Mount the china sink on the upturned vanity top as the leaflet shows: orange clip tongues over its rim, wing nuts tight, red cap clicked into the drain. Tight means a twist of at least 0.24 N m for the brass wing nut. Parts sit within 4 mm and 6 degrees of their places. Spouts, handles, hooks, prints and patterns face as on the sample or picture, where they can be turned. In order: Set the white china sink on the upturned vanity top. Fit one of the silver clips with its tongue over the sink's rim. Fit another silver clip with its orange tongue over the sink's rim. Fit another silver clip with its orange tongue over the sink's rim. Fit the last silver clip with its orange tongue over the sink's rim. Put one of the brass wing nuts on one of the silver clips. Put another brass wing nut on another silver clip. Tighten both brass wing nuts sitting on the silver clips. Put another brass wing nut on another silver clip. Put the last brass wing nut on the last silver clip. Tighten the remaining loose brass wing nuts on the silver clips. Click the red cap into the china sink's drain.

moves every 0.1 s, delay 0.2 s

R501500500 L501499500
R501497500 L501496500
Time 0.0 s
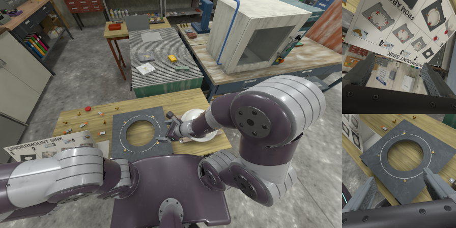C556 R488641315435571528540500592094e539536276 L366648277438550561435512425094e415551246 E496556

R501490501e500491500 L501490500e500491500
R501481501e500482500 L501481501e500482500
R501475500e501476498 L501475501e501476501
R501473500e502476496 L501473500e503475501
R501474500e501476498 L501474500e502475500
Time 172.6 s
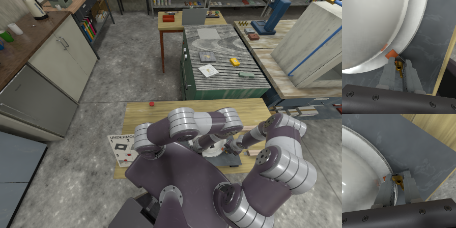C560 R602720295500600500567500425013e596592288 L543720293500600500492500400013e548592293 E534560

hold
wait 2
R498499498500524500500 L499499500501524500500
R498499498500547500500 L499499500501547500500
R498499499500558500500 L499499500500558500500
R498499499500559500500 L499499501500558500500
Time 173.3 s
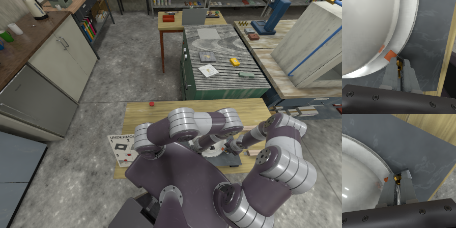C560 R602720295500600500549500413013e596592288 L543720293500600500471500404013e548592293 E534560

R497499500500559500500 L499499501500559500500
R497499500500559500500 L500499501500558499500
R497499501501558501500 L500499502500558499500
R498500502501558500500 L500499502500559500500
R498500502501559500500 L501499502500559500500
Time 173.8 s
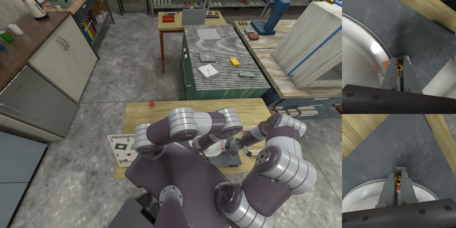C560 R602720295500600499449499414013e596593288 L543720293500600500403500476013e548593294 E534560

R498500503501559500500 L501499502500558499500
R499500503501558500500 L502499502500558499500
R499500503501558500500 L502499502500559499500
R500500504501559500500 L502499502500559499500
R501500504501559500500 L503499501500559500500
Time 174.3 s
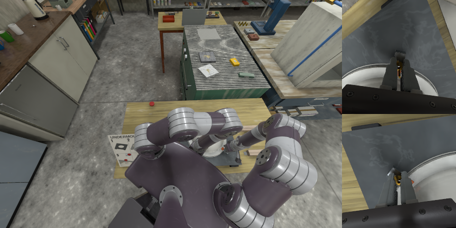C560 R602720294500600499400500490013e596593288 L543720293499600500424499565013e548593294 E534560

R501500503501558499500 L503499501500559500500
R502500503501558499500 L503499501499559500500
R502500503501559499500e497501496 L503499500499559499500e501499502
R503500503501559499500 L503499500500558499500
R503500502501558499500 L503499499500558499500
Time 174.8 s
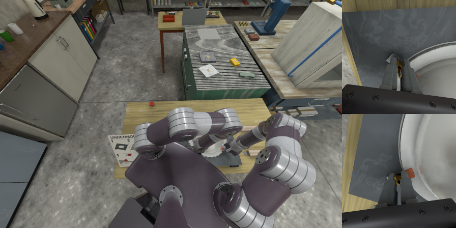C560 R602720294499600499441501581013e598593288 L543720293499600500518500598013e549593293 E534560

R503500502501558499500 L503499499500559499500
R503500501501559499500 L502499499500559500500
R503500500500559499500 L502499498499559500500
R503500500500559499500 L502498498499559500500
R503500499500559499500 L501498498499559500500
